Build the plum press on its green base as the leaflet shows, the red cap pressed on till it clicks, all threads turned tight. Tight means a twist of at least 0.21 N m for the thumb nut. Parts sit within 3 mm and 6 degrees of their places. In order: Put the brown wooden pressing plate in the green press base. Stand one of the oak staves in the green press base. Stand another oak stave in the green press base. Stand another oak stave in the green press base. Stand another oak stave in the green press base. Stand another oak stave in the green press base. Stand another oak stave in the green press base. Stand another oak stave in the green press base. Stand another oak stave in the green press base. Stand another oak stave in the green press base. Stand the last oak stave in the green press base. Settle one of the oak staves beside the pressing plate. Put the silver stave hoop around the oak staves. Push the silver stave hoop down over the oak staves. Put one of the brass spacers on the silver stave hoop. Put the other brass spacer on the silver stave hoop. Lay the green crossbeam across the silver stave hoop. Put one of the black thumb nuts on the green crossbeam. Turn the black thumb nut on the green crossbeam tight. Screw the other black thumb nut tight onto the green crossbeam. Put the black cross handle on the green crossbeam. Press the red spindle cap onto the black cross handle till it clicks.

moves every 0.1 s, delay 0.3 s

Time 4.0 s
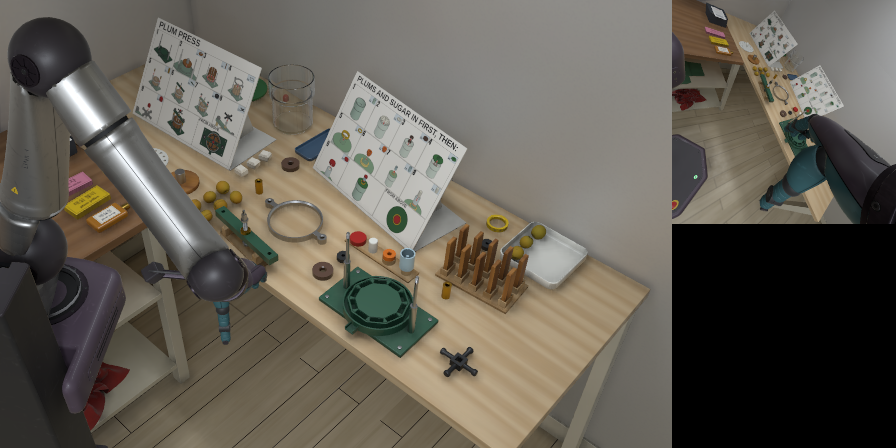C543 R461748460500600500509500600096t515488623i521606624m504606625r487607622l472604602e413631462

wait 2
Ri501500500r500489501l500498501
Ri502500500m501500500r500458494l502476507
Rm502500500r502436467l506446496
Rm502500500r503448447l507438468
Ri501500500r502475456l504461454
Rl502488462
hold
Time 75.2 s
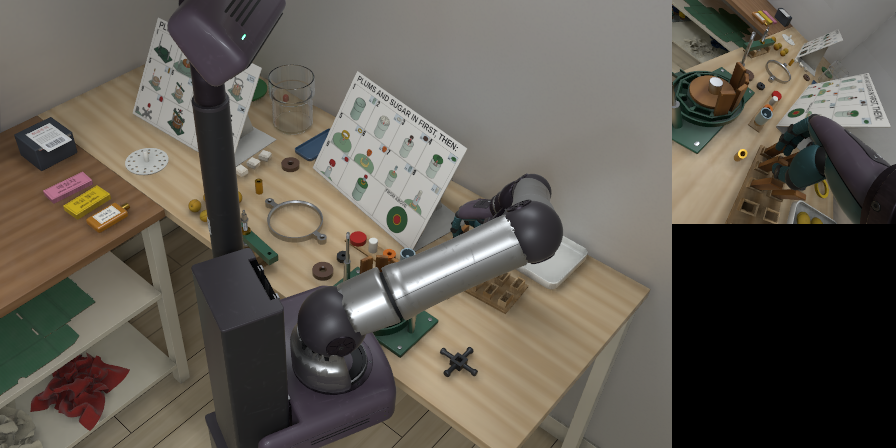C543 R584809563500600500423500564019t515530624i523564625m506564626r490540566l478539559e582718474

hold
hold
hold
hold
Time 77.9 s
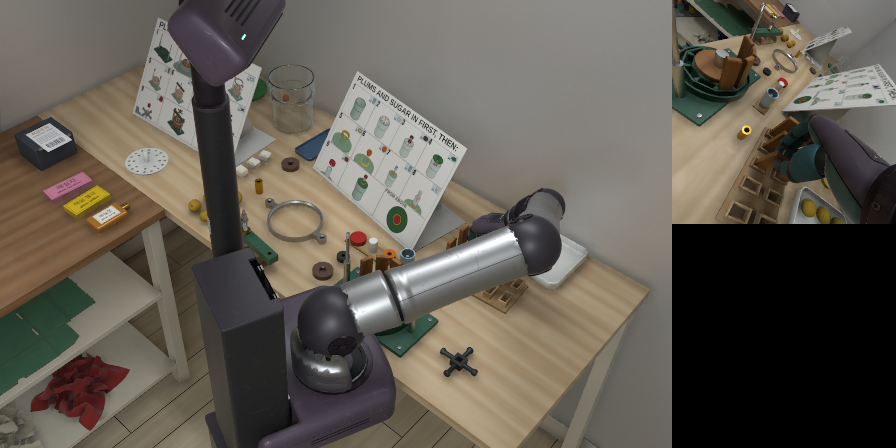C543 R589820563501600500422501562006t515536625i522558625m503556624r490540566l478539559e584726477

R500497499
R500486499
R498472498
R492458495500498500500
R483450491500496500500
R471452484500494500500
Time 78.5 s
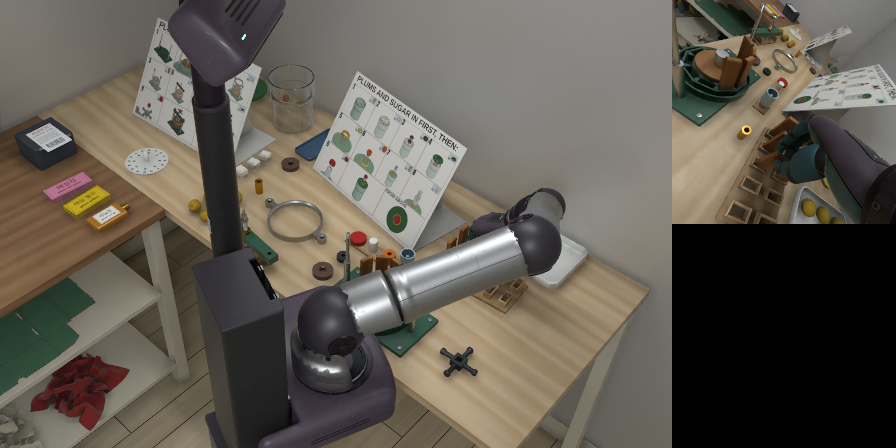C543 R589819563501600500422501562006t515536625i521557625m503556623r490540566l478539559e583724476

R460458478499494500500
R451466474499493500500
R447472471499492500500
R445475470499492500500
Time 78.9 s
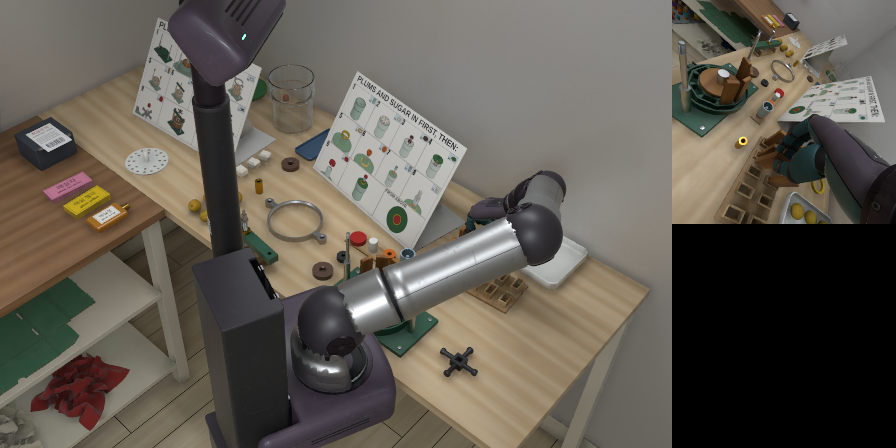C543 R583804561501600500419501559006t515536625i521557625m503556623r490540566l478539559e580712471

R444477470499492501500
R444477470499492501500
R444477470499492501500
R444477469499492500500
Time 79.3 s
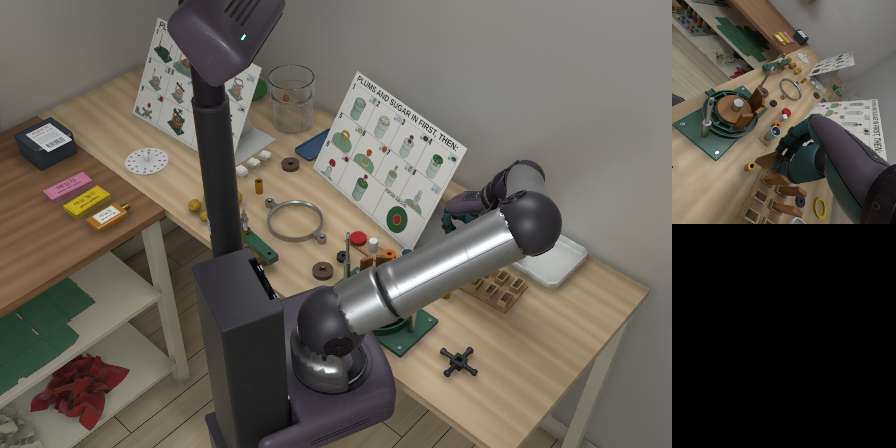C543 R567795552502600499415502552006t515536625i521557625m503556623r490540566l478539559e575700464

R447480471499493500500
R460492478499494500500
R477504487
R491509494
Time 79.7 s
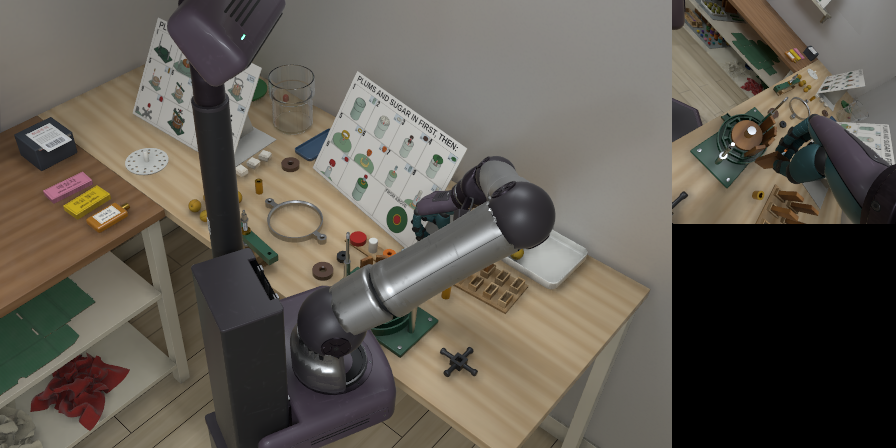C543 R550788543502600499411502545006t515536625i521557625m503556623r490540566l478539559e569691458

hold
hold
hold
hold
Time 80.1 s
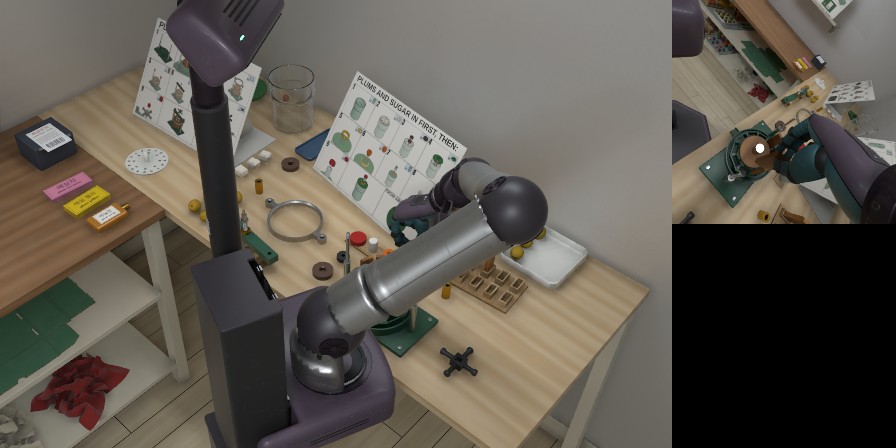C543 R542789539502600498409502541006t515536625i521557625m503556623r490540566l478539559e568690457

hold
R498500499499496496500
R496502498497492493500
R496505498497492493500
R497510499
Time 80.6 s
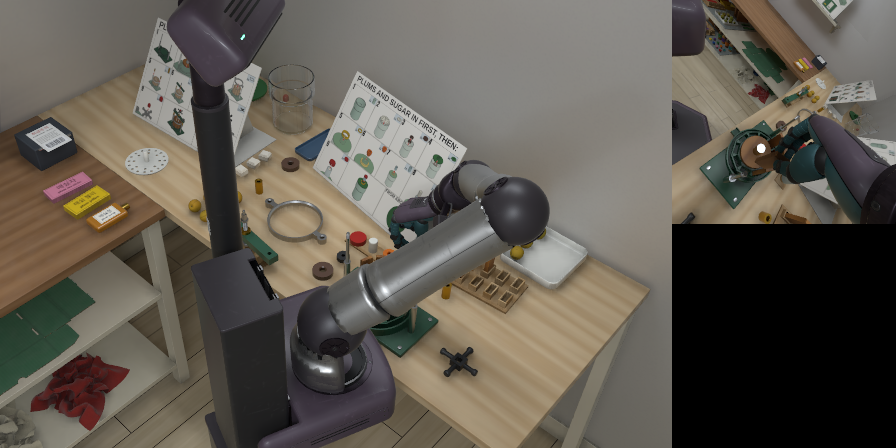C543 R542789539502600498409503541006t515536625i521557625m503556623r490540566l478539559e568690458

R499523499
R500536499500499500500
R500546499
R499549498
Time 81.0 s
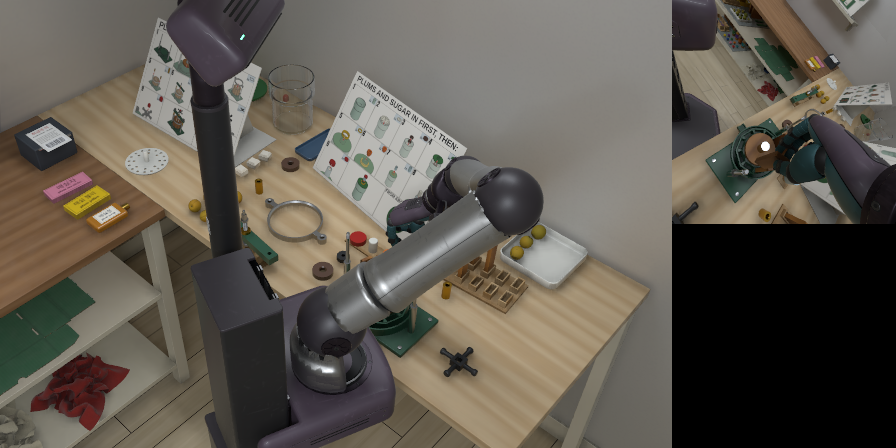C543 R542792538508600495406509534006t515536625i521557625m503556623r490540566l478539559e567689462

R499543498
R499534498
R499525499
R500521499
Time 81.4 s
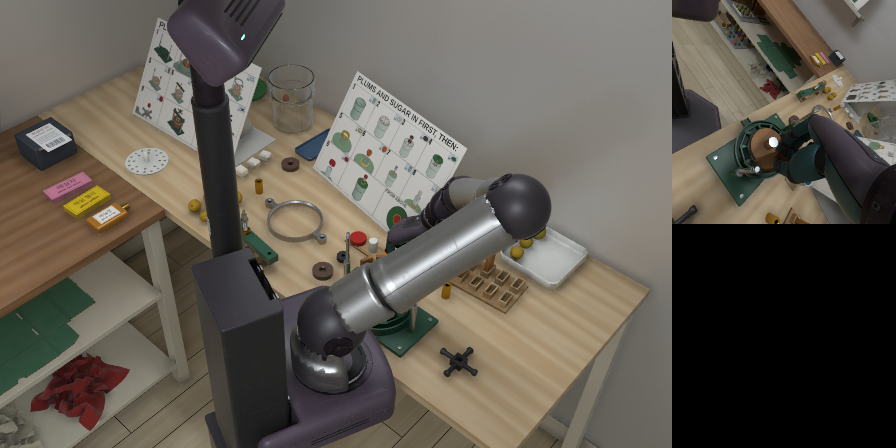C543 R542807538508600495406509534006t515536625i521557625m503556623r490540566l478539559e573697467

R499519499
R500517499
R499512499
hold
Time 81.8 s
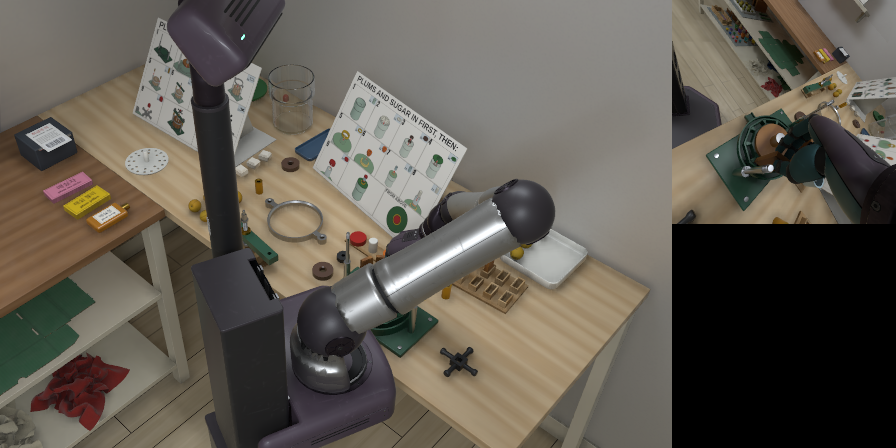C543 R542814538508600495406509533006t515536625i521557625m503556623r490540566l478539559e575701469

hold
hold
Rt499502499i500497499m501498500
R500498499t500501500i500499500m500499500
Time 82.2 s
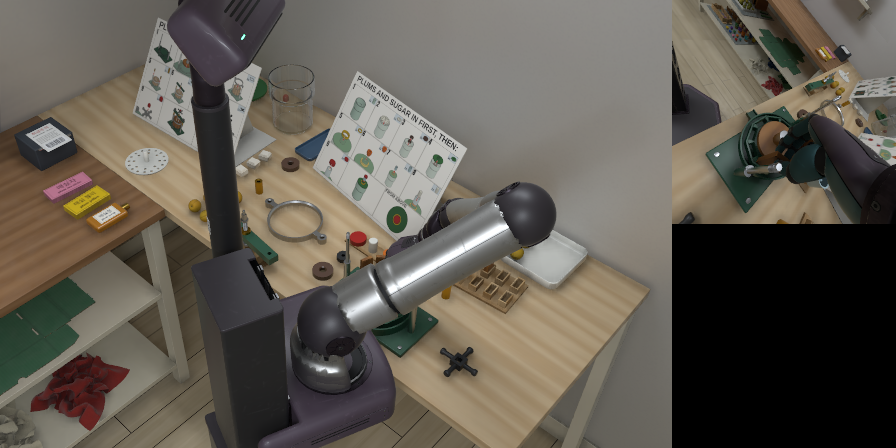C543 R542818538508600496406509534006t515535625i521557625m503556623r490540566l478539559e576704471

R502485500t500499500i500501500m500501500
R507473503500502500500t500498500i500504500m499504500
R521469512501504501500t500496500i500506500m499506500
R536475522501507501500t500494499i501507500m501507501
R549485530501508502500t500496499i501503500m502504501
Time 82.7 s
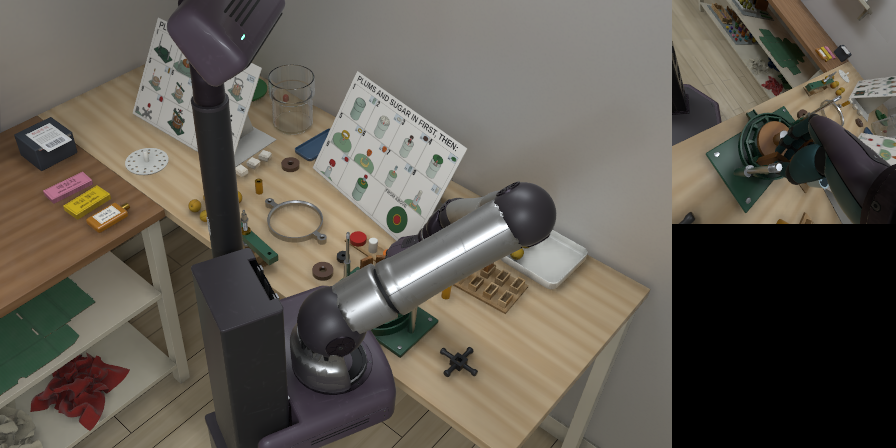C543 R542816539508600495406509534009t515533626i522558625m504556623r490540566l478539559e575702470

R555493534502509502500t501499499m502502501
R557498536502510502500i501500501m502501501
R558500536502510502500
R559501536502510502500
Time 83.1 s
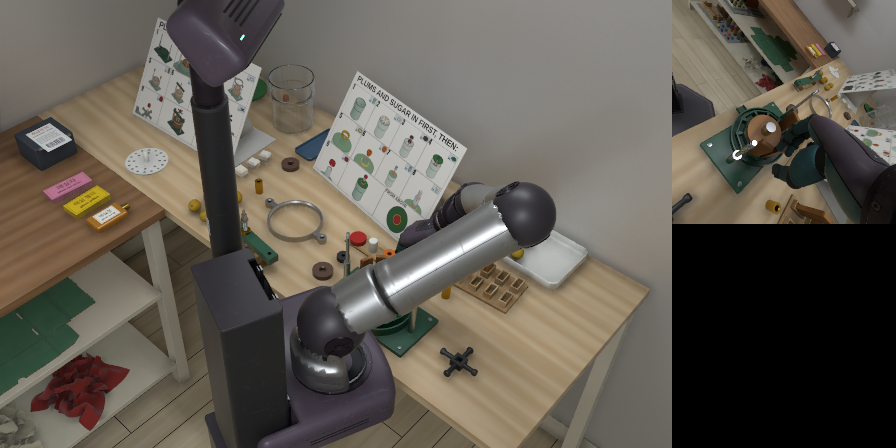C543 R553809546506600496409507540020t514529625i522564625m505563624r490540566l478539559e576704469

R559501536502510502500
R559501536502510502500
R558501536502510501500
R558501535502510501500
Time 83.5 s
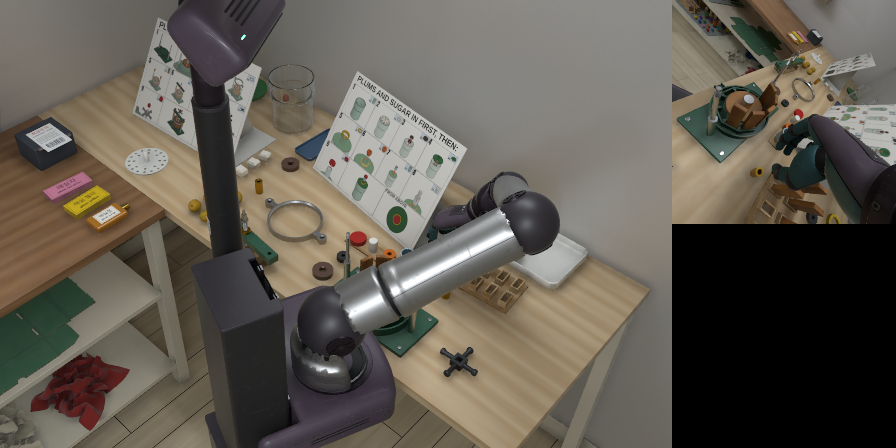C543 R571809558503600497413504550020t515529624i523564626m506564625r490540566l478539559e580713475

R555502533502509501500
R540508524
R523513513501504500500
R509512504
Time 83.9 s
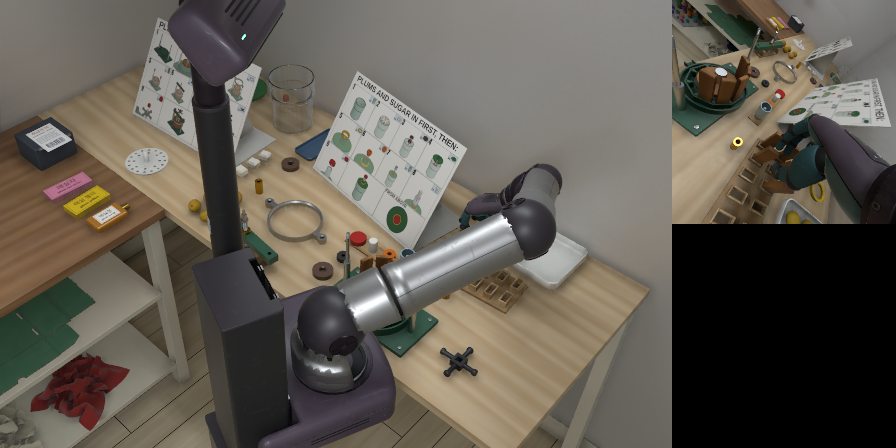C543 R590809569501600499419501559020t515529624i523564626m506564625r490540566l478539559e581724484

hold
hold
hold
R499500499
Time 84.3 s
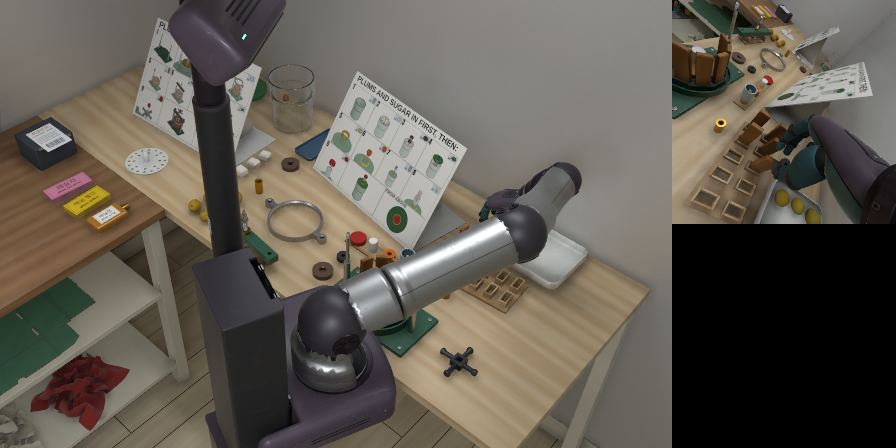C543 R597813574500600500422500562020t515529624i523564626m506564625r490540566l478539559e581731488

hold
R499501499
R499510499501501500500
R499519499501502500500
R499521499
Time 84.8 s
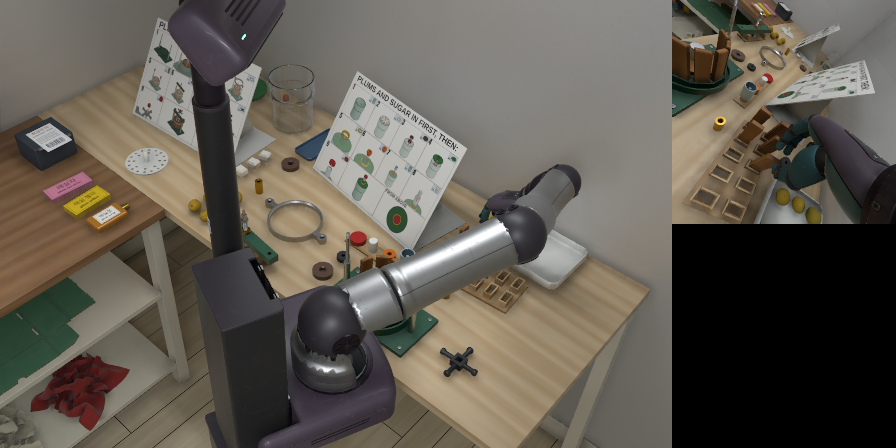C543 R597813574500600500422500563020t515529624i523564626m506564625r490540566l478539559e581731488

R499517499500502500500
R499510499
hold
hold
